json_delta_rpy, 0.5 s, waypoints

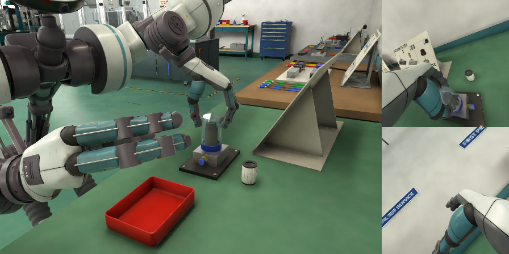R 755 -131 252, 41 91 5, 82 -40 40, 119, tips 21 -13 152, 30 130 154, 6 130 155. L 566 219 124, 0 -2 -100, -69 -72 2, 47, tips 20 -23 153, 34 -91 155, 9 -89 154. Camera 1020 -345 393, -64 68 -37, 73 68 -2

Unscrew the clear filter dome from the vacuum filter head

{"right": {"position": {"x": 0.6, "y": -0.1, "z": -0.4}, "rotation": {"roll": 0.0, "pitch": 0.1, "yaw": 0.1}}, "left": {"position": {"x": 0.8, "y": -0.9, "z": -0.7}, "rotation": {"roll": 1.5, "pitch": 0.0, "yaw": 47.7}, "thumb": {"thumb_x": 0.5, "thumb_y": 0.2, "thumb_z": 0.0}, "index": {"index_x": -0.1, "index_y": -0.8, "index_z": 0.0}, "middle": {"middle_x": -0.1, "middle_y": -1.0, "middle_z": 0.0}}}
